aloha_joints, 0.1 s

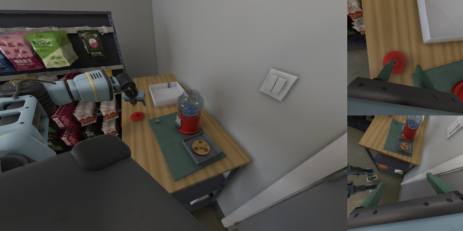R joints 43 131 14 142 -29 42 -50, 310 -193 1215, 38 50 -78, 92 -11 38, 110. L joints 116 85 -102 95 -112 65 55, 492 609 953, 37 27 -89, 61 -79 1, 57. Torso joints 447. Base. Head 39 40. Camera 156 54 1370, 60 48 -64, 63 -78 0
[2.027, 1.476, -1.785, 1.665, -1.954, 1.127, 0.960, 0.52, 0.749, 2.287, 0.238, 2.473, -0.511, 0.737, -0.873, 1.00, 0.447, 0.000, 0.000, 0.000, 0.682, 0.697]

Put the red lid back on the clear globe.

[1.969, 1.478, -1.806, 1.600, -1.970, 1.056, 0.997, 0.52, 0.749, 2.287, 0.237, 2.472, -0.512, 0.737, -0.874, 1.00, 0.447, 0.000, 0.000, 0.000, 0.680, 0.697]
